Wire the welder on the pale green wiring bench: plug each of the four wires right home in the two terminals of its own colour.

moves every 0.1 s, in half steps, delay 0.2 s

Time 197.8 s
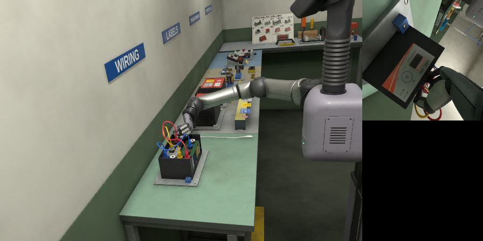C523 R478640533418535455547497412002t514528591i516546592m506538552r491536547e574607566

R498500499520498454500t504521487i505480483
R498500499520498450500
R499500502519498452500
R501504503514498465500
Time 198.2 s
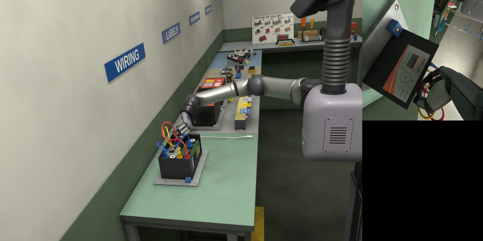C523 R478641533426553458547495412002t513528591i515546592m506538552r491536547e569602563

R503508503
hold
hold
R503508503
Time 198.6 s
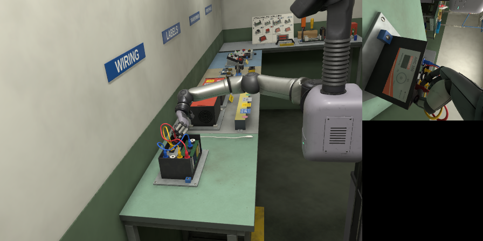C523 R478641533438568461547493412002t513528591i515546592m506538552r491536547e564600560

hold
hold
hold
hold
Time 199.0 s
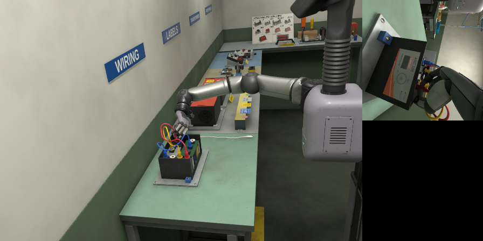C523 R478641533438568461547493412002t513528591i515546592m506538552r491536547e564600559

R506508507491500512500t506523484i506478480
R507508509483500521500t506525482i506477478
R506512511483500521500
R505514510489500513500
R501518509
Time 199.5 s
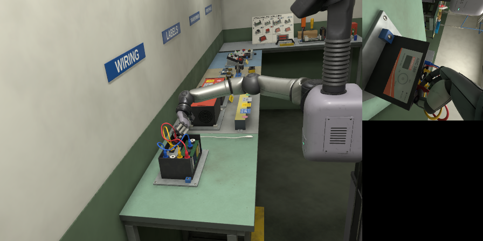C523 R478641534433560457548491413001t513528591i515547592m506538552r491536547e566602561

R499518508i506476477
R498520510498502499500
R498522510
R497526512499500497500
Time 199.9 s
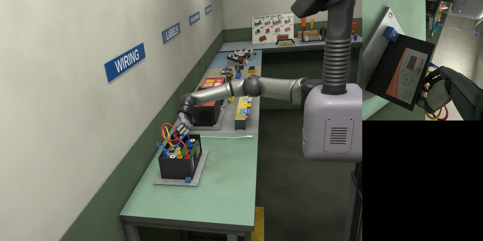C523 R478642534431557455548489413001t513529591i515547592m506538552r491536547e566604561

R497528512
Rt507524482i507475478
hold
hold
